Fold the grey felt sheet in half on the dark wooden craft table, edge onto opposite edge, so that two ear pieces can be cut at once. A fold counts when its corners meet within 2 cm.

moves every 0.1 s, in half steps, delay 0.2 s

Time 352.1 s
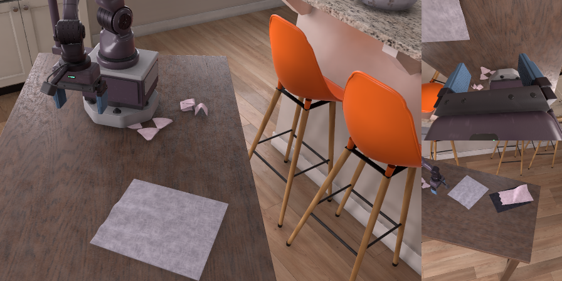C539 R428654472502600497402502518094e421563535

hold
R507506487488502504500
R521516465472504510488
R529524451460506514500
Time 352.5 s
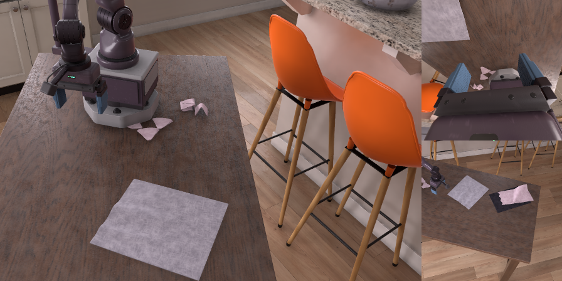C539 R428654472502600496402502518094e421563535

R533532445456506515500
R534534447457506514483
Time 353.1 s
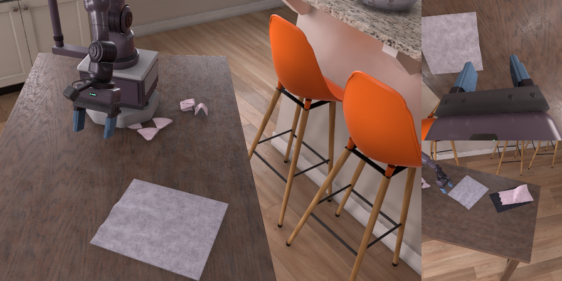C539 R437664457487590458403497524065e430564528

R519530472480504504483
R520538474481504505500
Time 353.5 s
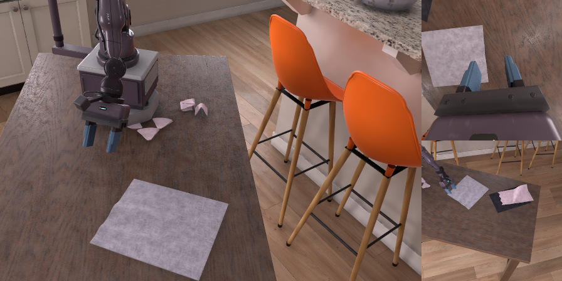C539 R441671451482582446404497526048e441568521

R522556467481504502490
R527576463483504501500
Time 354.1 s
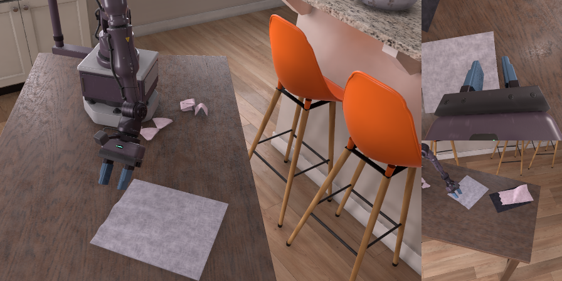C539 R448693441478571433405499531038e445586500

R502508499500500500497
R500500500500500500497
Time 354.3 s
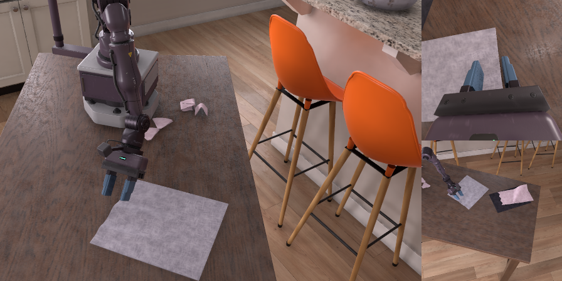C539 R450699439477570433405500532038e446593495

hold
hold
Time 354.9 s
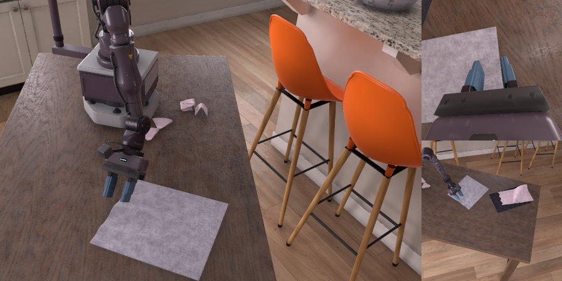C539 R450699439477570432405500532035e447594494

R500536500
R500530500
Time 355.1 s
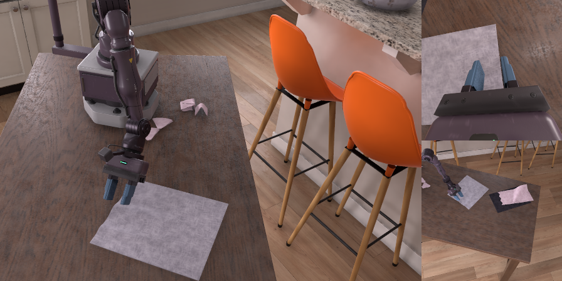C539 R450702439477570433405500532035e447597493

R500520500
R500510500
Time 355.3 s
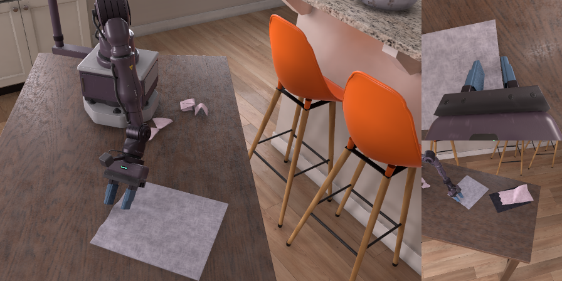C539 R450706439477570433405500532035e447601491

hold
hold
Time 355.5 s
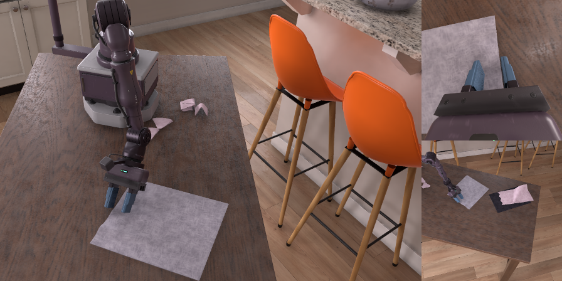C539 R450708439477570432405500532035e447603490

R503504500500500500492
R504504499500500500490
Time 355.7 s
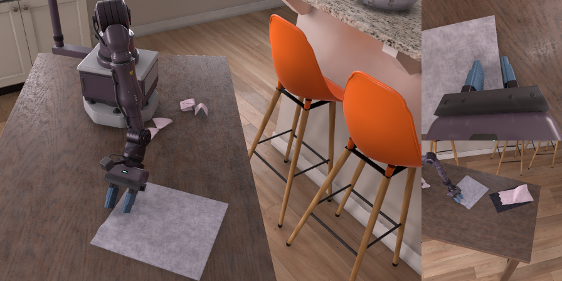C539 R450708439477570432405500532035e447603490

R507504499501500502494
R507504499503500500490
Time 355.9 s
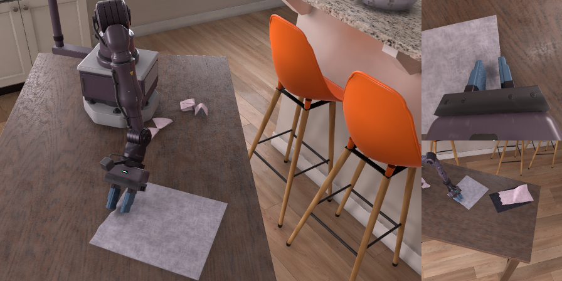C539 R450708439478570432405501532025e447603490

R507504499
R507504499500500500494
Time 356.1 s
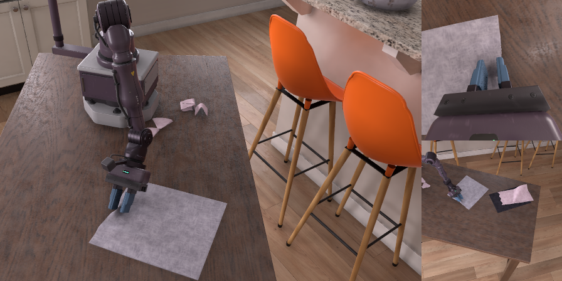C539 R451708438477570432405500532015e447603490

R509504498
R509504498
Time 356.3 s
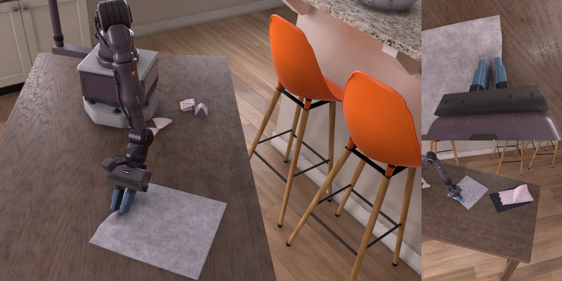C539 R452708438477570432405500532009e448603490

R507504499
R506504501
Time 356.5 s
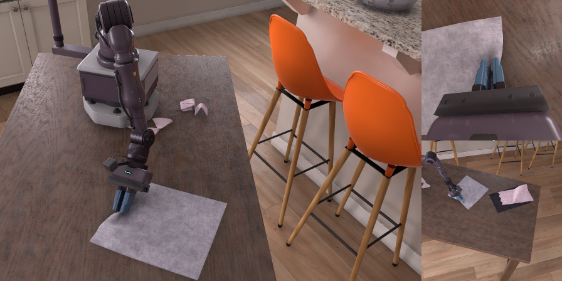C539 R452708438477569432405500532009e448603490

hold
R503498500
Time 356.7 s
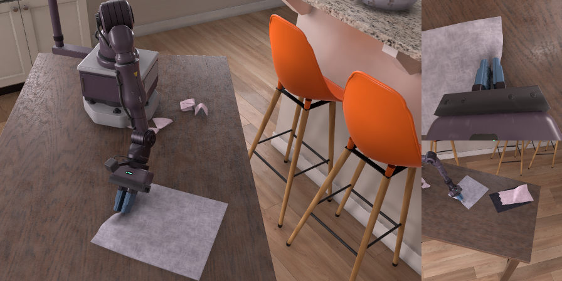C539 R453708438477569432405500532009e449603490

R506480501
R507460499
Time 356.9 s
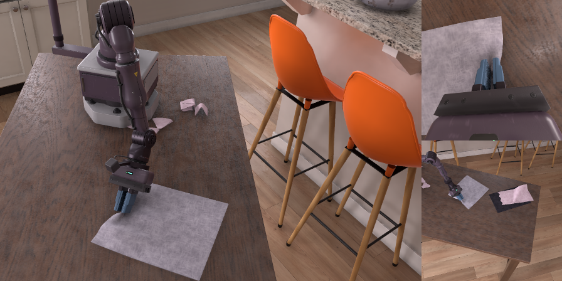C539 R453708438477570432405500532009e449603490

R512446496
R519438492
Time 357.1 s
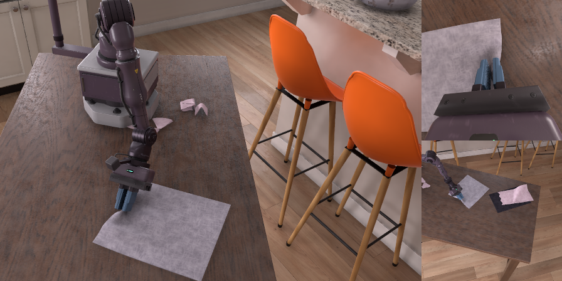C539 R454706438477570432405500532009e449602491

R530434489
R543432486
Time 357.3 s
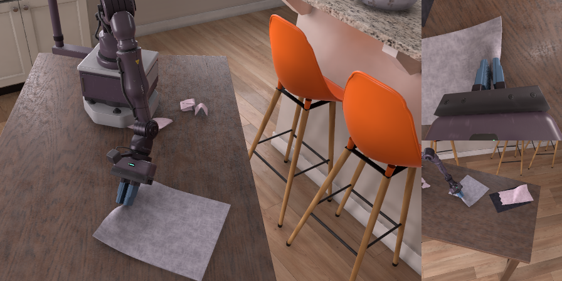C539 R455699437477570432405500532009e450597493

R556436480
R568448476
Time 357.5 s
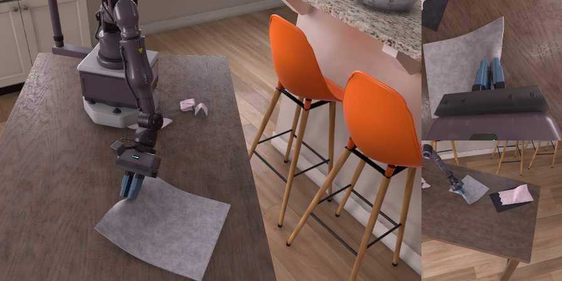C539 R459692436477570432405500532009e451592497

R577462474
R581478473
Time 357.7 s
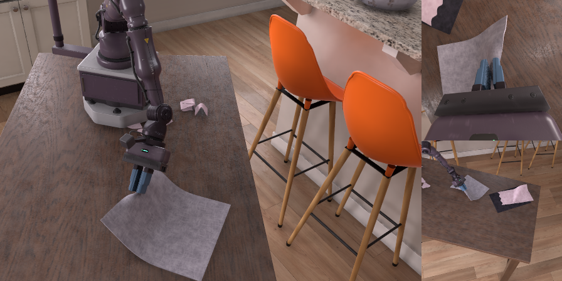C539 R466685434477570432405500532009e454589500

R581498473
R581516473
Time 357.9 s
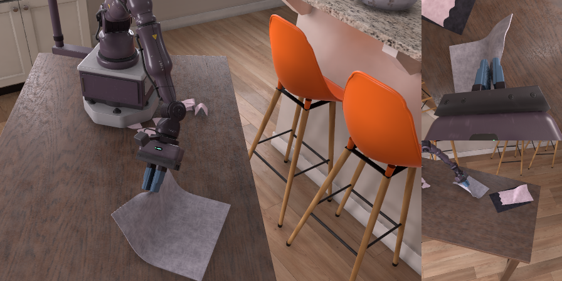C539 R474682431477570432405500532009e457588502

R575534475
R568550479
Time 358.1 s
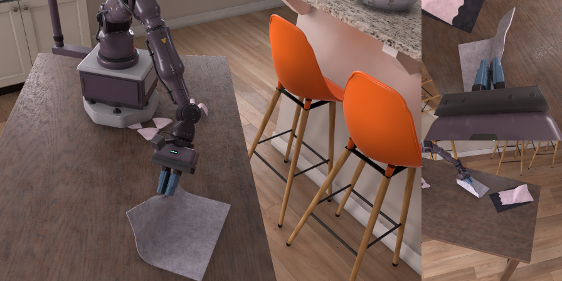C539 R483682428477570432405500532009e460592501

R551560484
R537558488
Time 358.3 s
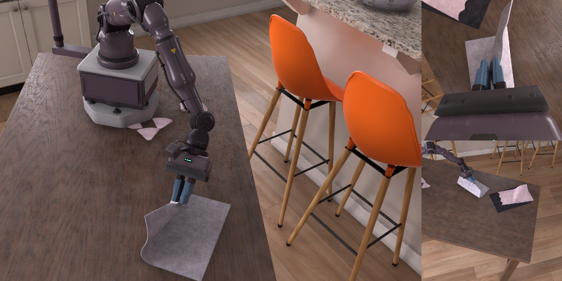C539 R491687425477570433405500532009e465598498

R518538493
hold
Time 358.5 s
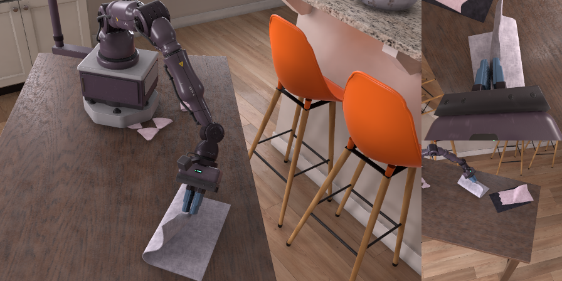C539 R496693424477570433405500532009e468606496

hold
R500500500
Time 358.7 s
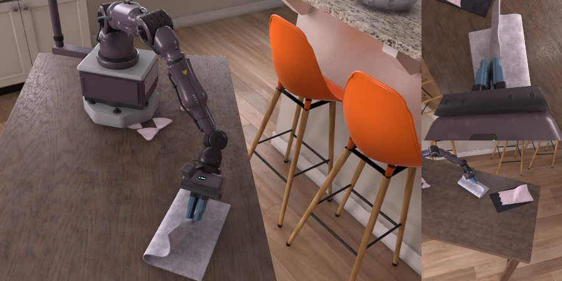C539 R497696423477570432405500532009e471611496

hold
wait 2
R515518496500500497500
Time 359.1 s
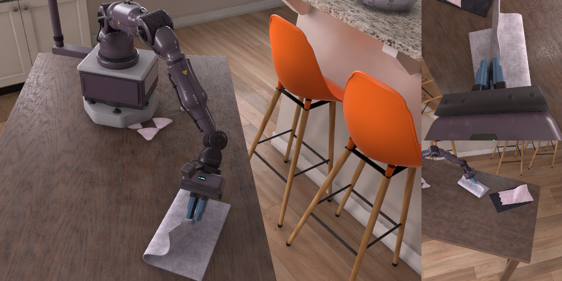C539 R498696423477570432405500532009e471611496

R528534490499500496500
R528540493498500494500
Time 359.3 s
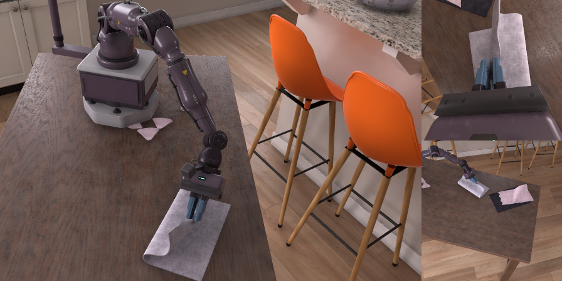C539 R499698423478570432405501532009e471612495

R519538495498500494500e505540493
R512534496
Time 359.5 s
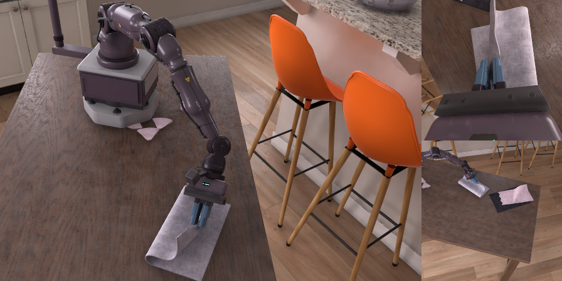C539 R501701422479570432405502532009e472615495

R505528496499500498500
R503516500499498498500
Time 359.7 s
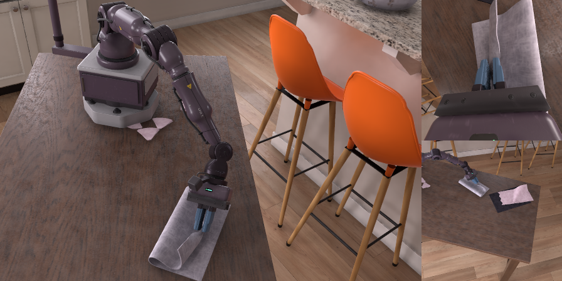C539 R503706421480570432405504532009e473622494

R500506500
hold
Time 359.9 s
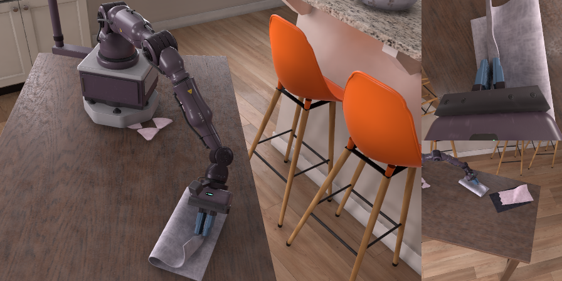C539 R503708421480570431405505532009e473623494

hold
hold
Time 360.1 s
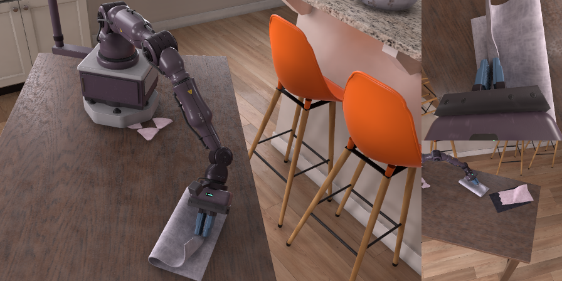C539 R503708421481570431405505531009e473623494

hold
R500502500500500500510
R503502500
R506502498500500500523
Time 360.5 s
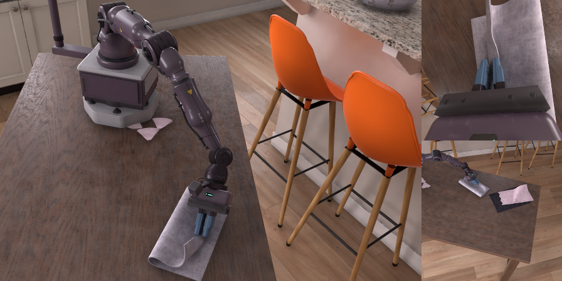C539 R504708421481570431405505531019e474623494

R513500497
R519500495502500499528
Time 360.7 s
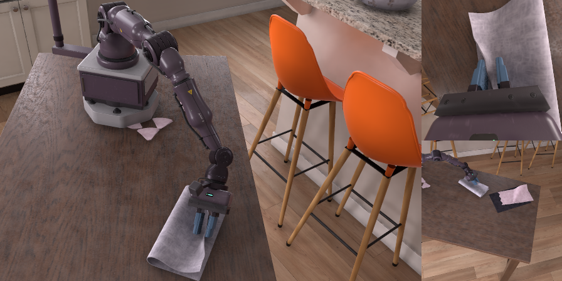C539 R504708421481570431405505531029e474623494

R525500493
R527502491500500500531
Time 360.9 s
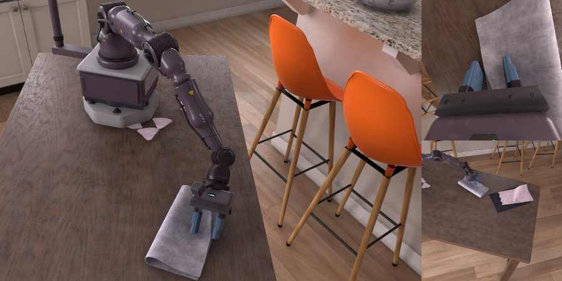C539 R506708420481570431405505531063e474625494

R531500490
R527500491
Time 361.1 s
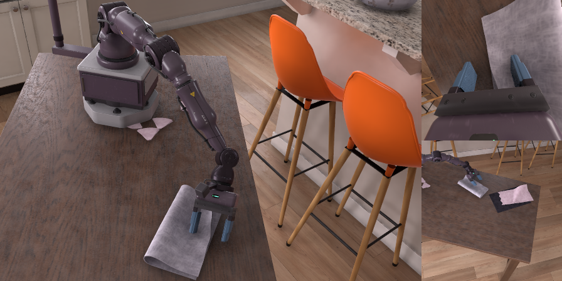C539 R508708420481570431405505531078e475626494

R521494494
R512488496
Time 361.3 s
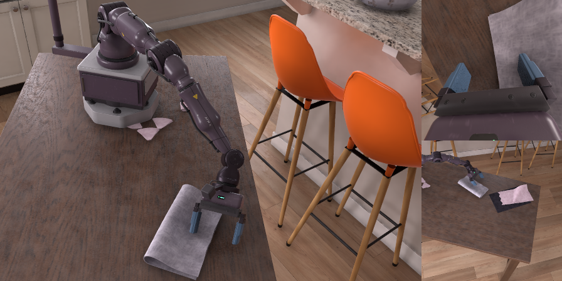C539 R511707419481570431405505532094e476630495

R507480497
R510470497
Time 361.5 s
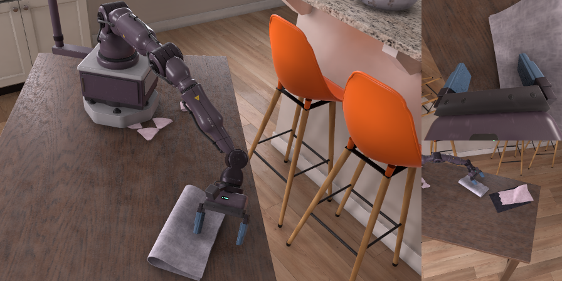C539 R513707418481570431405505531094e477632495

R508458501
R506446508
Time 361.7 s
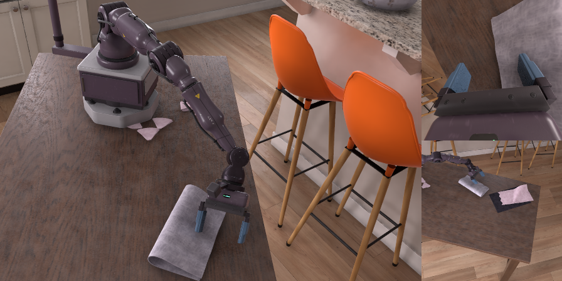C539 R514703418481570431405505531094e477630496

R504434520
R506428533
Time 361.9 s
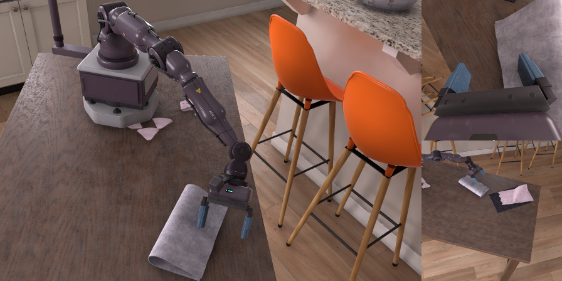C539 R515699418481570431405505531094e477628496

R506430546
R507438556
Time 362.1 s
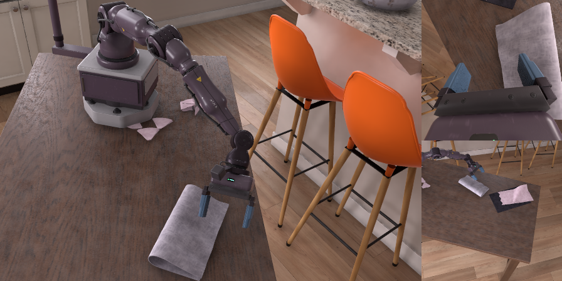C539 R515692421481570431405505531094e476621496

R508450558e492438522
R509466552
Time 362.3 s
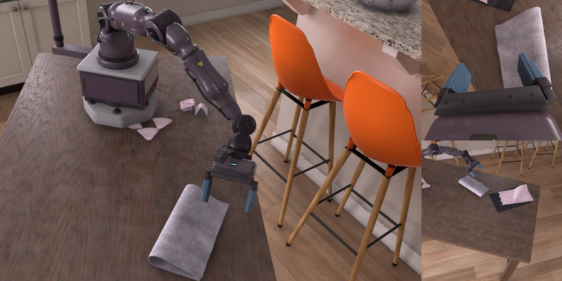C539 R516684426481570431405506531094e476612499

R502484532
R502496512
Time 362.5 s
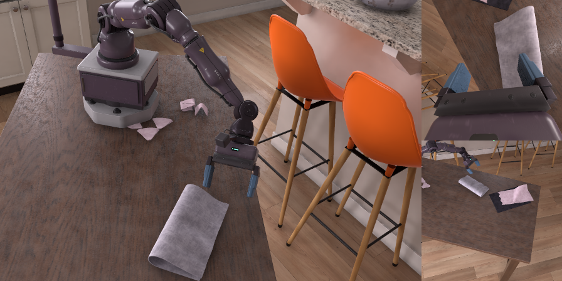C539 R517679432481570431405506531094e475604501

R500500500
hold
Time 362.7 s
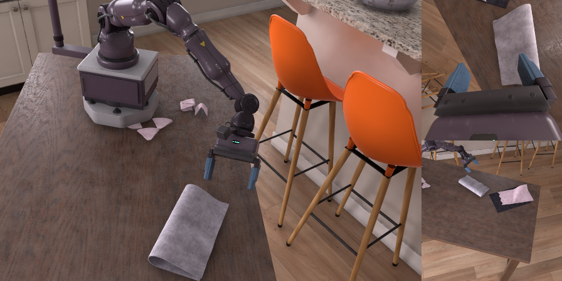C539 R517678435481570431405505531094e475601503

hold
hold
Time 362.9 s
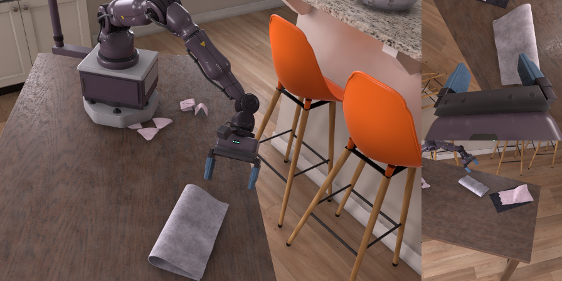C539 R517678435481570431405505531094e475601503

hold
hold
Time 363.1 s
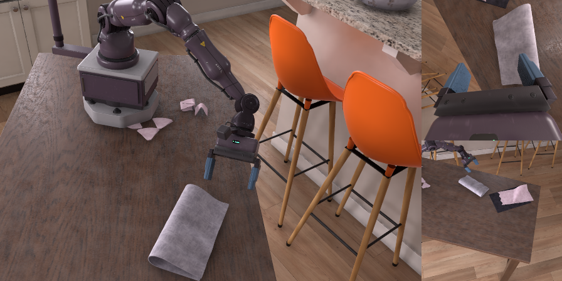C539 R517678435481570431405505531094e475601503

hold
hold
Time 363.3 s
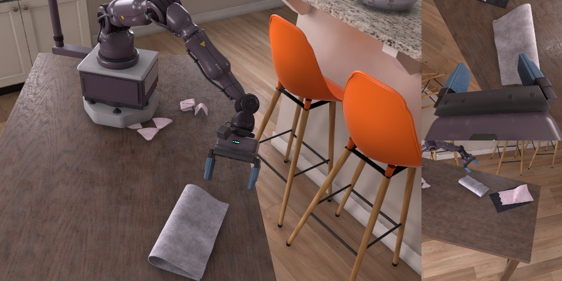C539 R517678435481570431405505531094e475601503

hold
hold
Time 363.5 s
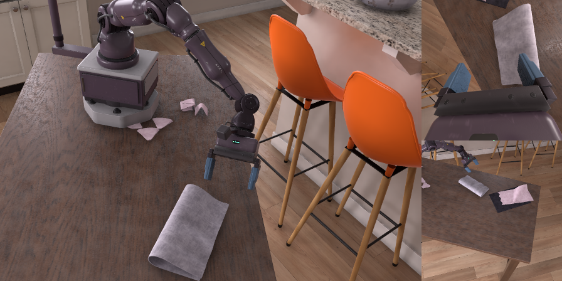C539 R517678435481570431405505531094e475601503

done
